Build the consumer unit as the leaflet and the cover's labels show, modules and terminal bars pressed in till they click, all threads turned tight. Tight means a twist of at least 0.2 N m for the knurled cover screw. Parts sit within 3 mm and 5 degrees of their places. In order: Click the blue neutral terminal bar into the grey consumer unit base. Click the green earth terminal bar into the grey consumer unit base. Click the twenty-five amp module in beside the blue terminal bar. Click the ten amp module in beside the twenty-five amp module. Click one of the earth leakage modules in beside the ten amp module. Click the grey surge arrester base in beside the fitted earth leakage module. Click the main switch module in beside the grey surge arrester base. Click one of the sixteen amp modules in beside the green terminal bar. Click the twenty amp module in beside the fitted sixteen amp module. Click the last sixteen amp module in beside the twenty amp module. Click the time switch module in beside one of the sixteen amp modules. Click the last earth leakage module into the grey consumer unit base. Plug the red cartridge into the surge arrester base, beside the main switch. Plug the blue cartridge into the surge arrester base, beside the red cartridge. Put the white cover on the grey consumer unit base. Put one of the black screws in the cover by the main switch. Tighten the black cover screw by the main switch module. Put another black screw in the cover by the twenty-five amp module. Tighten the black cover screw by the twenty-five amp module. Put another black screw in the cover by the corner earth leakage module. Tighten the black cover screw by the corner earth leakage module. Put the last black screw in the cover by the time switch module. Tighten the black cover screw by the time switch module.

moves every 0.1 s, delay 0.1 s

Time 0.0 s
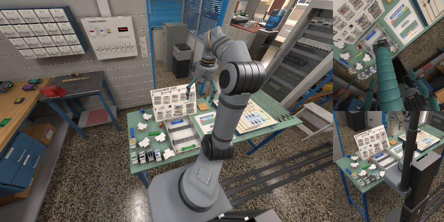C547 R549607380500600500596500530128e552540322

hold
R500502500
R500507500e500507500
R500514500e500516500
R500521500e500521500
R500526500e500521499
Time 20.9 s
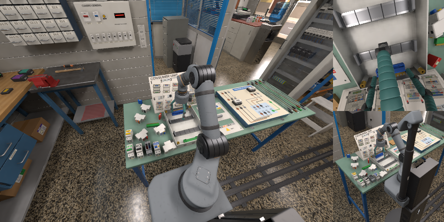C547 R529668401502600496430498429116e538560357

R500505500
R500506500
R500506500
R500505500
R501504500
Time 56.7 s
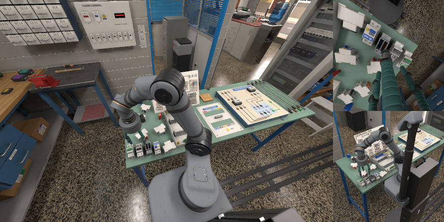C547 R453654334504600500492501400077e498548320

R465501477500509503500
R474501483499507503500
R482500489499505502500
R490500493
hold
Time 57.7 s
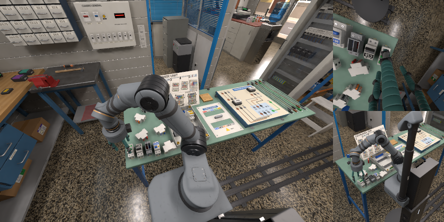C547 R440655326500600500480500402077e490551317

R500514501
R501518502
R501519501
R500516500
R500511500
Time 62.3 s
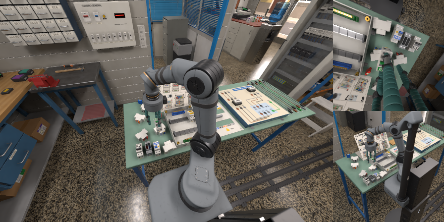C547 R489637361498600499478499402053e530541324

R551502538e522505512
R550506537501501499500e520507515
R548513534
R545521533
R540528531501501500500
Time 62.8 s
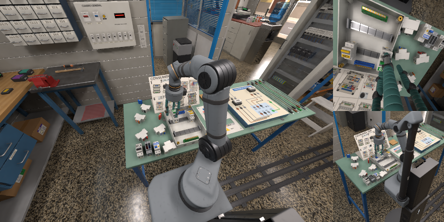C547 R516641380498600498477498403053e540545333

R536532527
R530531522
R523526517
R515519512
R509512508
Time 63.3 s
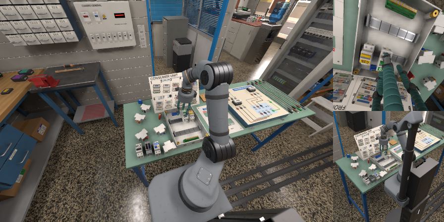C547 R532656391498600498476498403053e545551343

R504505504500501499500
R501501501
R499499500500500500500
hold
R500499500
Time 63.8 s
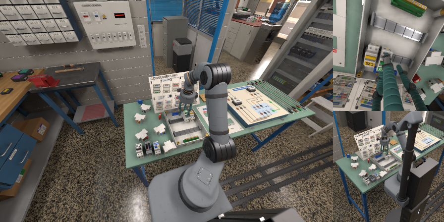C547 R535659393498600498475498403053e546553346

hold
R501500500
R503501500501500499500
R504501501
R504501501501500499500
R503503501
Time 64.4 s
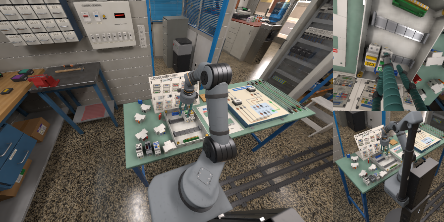C547 R536660394499600499475499403053e546553346

R502504500
R501505499
R500505499
R500505500
R500505500
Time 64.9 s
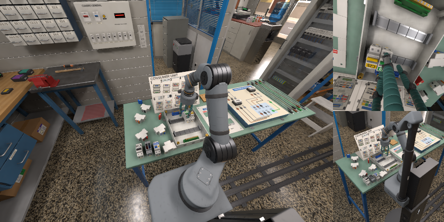C547 R537662394499600500475500403053e546554347

R500505500
R500507500
R500508500500499500500
R500509500
R500510500
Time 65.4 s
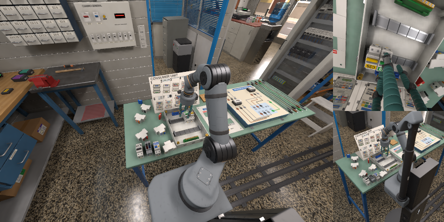C547 R537663394500600501475501403053e546554348

R500512500499500501500
R500512500
R500513500
R500501502500500500500
R500501501
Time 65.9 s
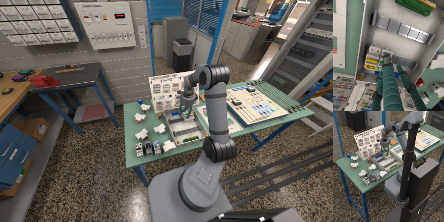C547 R537663395500600501476501403053e546554348

hold
hold
hold
hold
R500499500499500501500
R500498500
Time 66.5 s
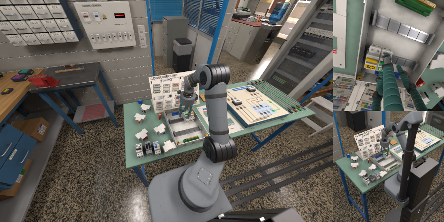C547 R537663394500600501476501403053e546554347

hold
hold
R499499500500500500516
hold
hold
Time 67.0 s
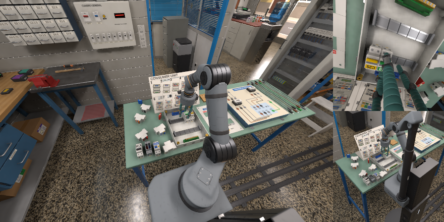C547 R536663394499600501476500403058e546554347

hold
hold
hold
R501498500
R501495500
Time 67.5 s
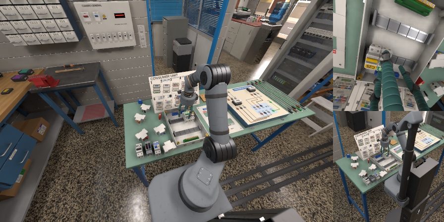C547 R537663394499600500476500403069e546554347

R499490499
R498486497
R494483492
R488483485499500501500
R480485476499500503508
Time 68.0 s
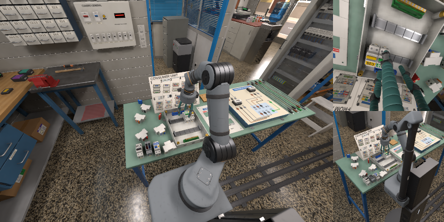C547 R535656392499600501476500403069e546551343

R474489468498500504500
R469494460498500504500
R463498454498500505500
R459500450497500506500
R460501449497500506500
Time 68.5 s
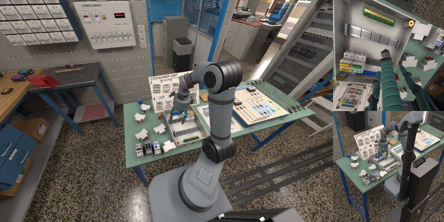C547 R516652369490600498476496403077e543543328

R460502450497500506500
R459501450497500506500
R460501450497500506500
R461501451497500506500
R465500457498500505500
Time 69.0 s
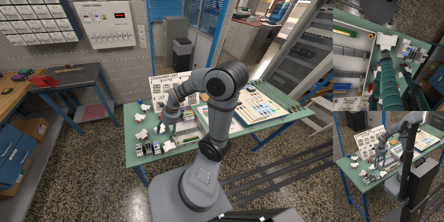C547 R497653345482598495476491403077e540540318

R471500464498500504500e498501491
R478500473498500504500
R486500481
R491500490498500502500
R494500496
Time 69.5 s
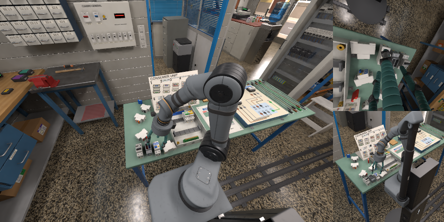C547 R485653330476597494476488404077e538540313

hold
hold
hold
R500504501
R499509501
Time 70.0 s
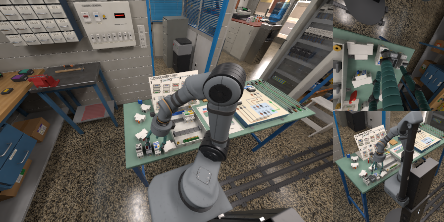C547 R484653330475597493476487404077e538540313

R498514501501500501500
R496517501e490508504
R496518500e490509504
R497516500
R497511500
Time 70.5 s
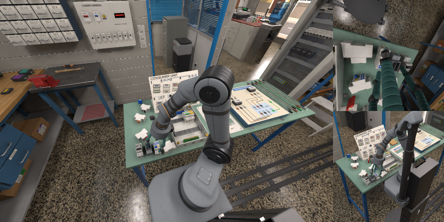C547 R483662330475597494476488404077e531544317

R498507500
hold
hold
R500500500
R500501500500500500463
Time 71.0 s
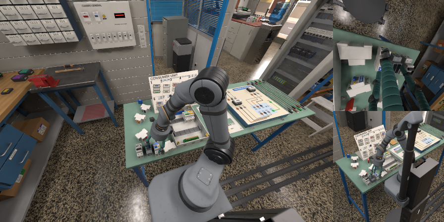C547 R482664330475597494476488404077e530544317

hold
hold
hold
hold
hold
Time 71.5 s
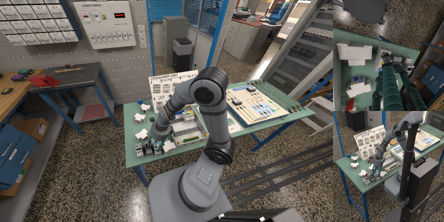C547 R482664330475597494476488404053e530544317

hold
hold
R500497500
R500493500
R500488500
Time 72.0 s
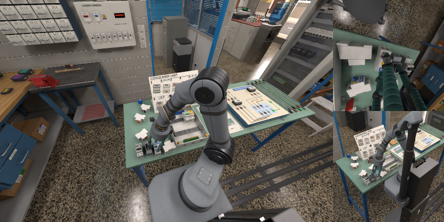C547 R482663330475597494476488404053e531544317

R500483500
R500482500
R500485500
R500491500
hold
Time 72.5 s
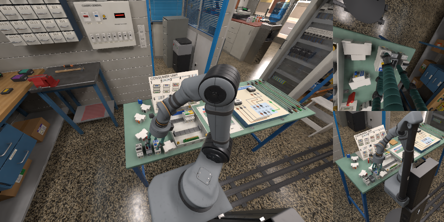C547 R482655330475597494476488404053e535541314

hold
hold
R503495503
R506491507
R510487514
R515485522
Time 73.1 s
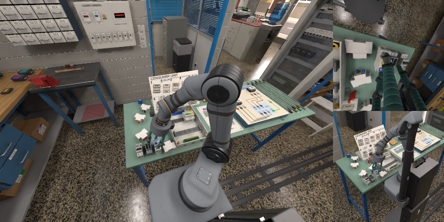C547 R484653332475597494476487404053e539540314

R521484530
R526485538
R531489544
R534493548
R535497549
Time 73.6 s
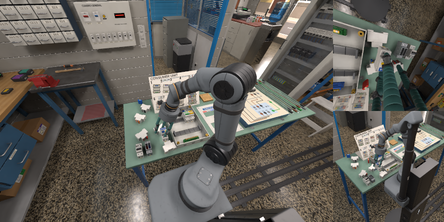C547 R496646349474596493477487404053e544541316

R535500550501499499500
R535504549
R534508548
R531514544
R528518539501500499500
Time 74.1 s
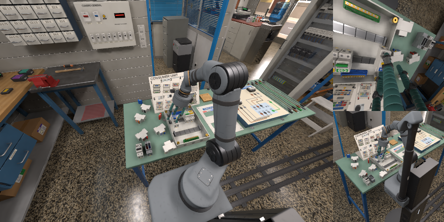C547 R516647377474596492478486403053e549548335

R521520531
R516519524
R510515516
R506511510
hold
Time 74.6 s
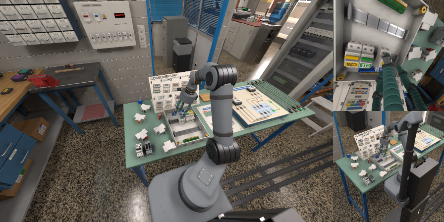C547 R526656389475596492478486403053e551554345

R500501501
hold
hold
R500500500
R502500501
R503500501
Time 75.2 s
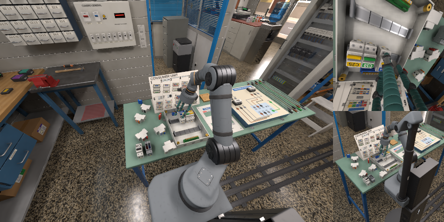C547 R526658391475597493478487403053e551555347

R504501501
R504502501
R503503501
R502504501
R501504500
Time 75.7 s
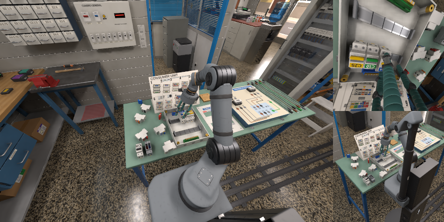C547 R528659391475597493478487403053e552556348

R500505500e503505500
R500505500e503506500
R500505500e500503502
R500506500
R499508500500500500500
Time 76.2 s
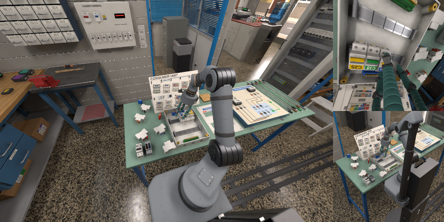C547 R528661392475597493477487403053e552558348

R499509500
R499510500
R499512500
R499513500
R499514500
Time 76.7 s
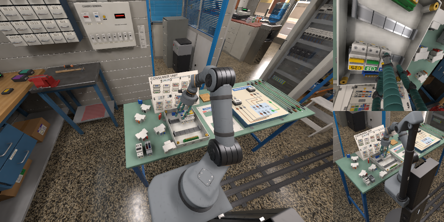C547 R528662392476597494477488403053e552558349

R499515500
R500501502
R500501501
hold
hold
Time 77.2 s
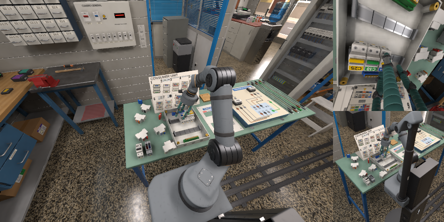C547 R528662391475597493477487403053e553557348

hold
hold
R500500500
R500498500
hold
hold
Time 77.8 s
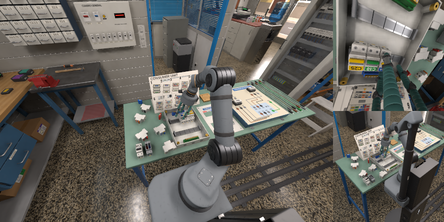C547 R528662391475597493477487403053e552557348

R500499500500500500516
hold
hold
hold
hold
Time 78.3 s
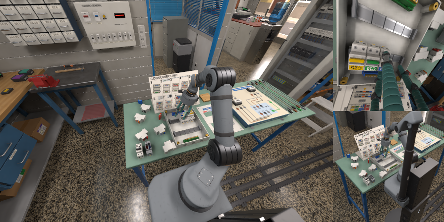C547 R528662392475597493477487403069e553557348

hold
hold
R501497500
R502493500
R502489499500499500500
R500486497500498499500
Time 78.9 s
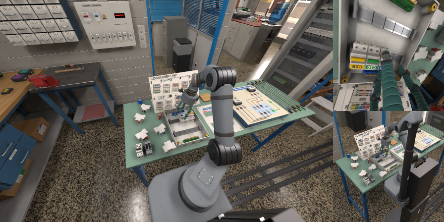C547 R529659391475597493478488403069e553556347

R495484492501496497500
R489484486502493495508
R481488478502489492500
R474492472503486490500
R466496466504483488500
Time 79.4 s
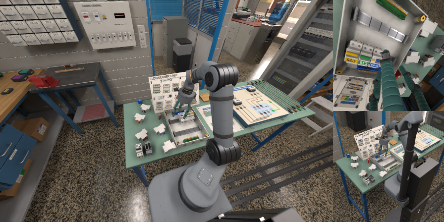C547 R521652383487599494492493401077e545549338

R461499460504481487500
R459502458504480486500
R459502457503480485500
R458502457502480485500
R458502457500480485500
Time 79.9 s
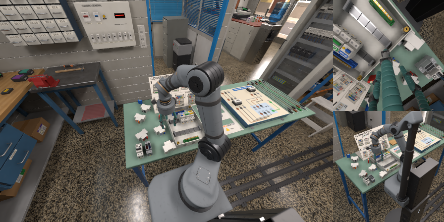C547 R500652361514599502528498404077e525545327

R458502457499480484500
R458502458498481484500e444512489
R460502459497482485500
R464501461497483486500
R469501468498486488500
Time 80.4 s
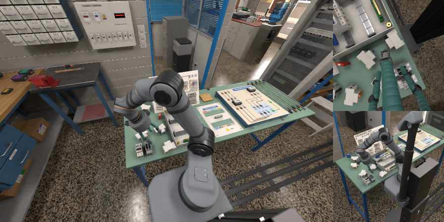C547 R480653341538592508555484418077e501550322

R475501475498489491500
R483501483499492494500
R490501489499494496500
R495500494
R498500498
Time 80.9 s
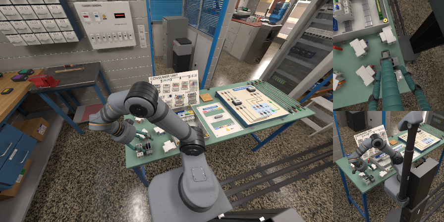C547 R470653331549586513565474428077e482555316

hold
hold
hold
R502503501
R504507502
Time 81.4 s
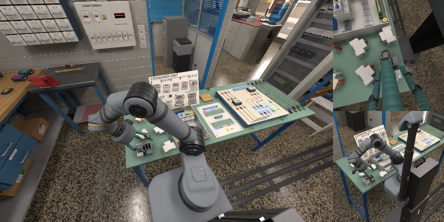C547 R469653331548587513565475428077e481555315

R507513503
R509516504
R509516504
R508515503500500500500
R506511502
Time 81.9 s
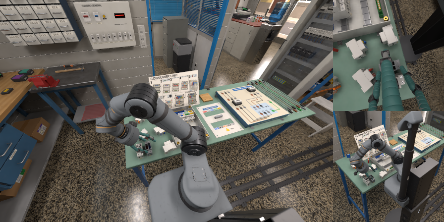C547 R474661332549586513565474428077e481558317

R503507501
hold
R501500500
R501500500
R500500500500500500463
